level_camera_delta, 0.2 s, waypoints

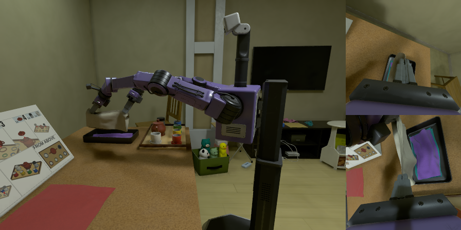R -270 219 1075, -52 82 -22, 6 29 95, 2. L -458 215 1087, -65 70 29, 6 -33 94, 2. Base. Camera 410, 0 22 98, 100 1 0

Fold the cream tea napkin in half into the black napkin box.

R501499498500500500501 L500500498500500500499 B500500480
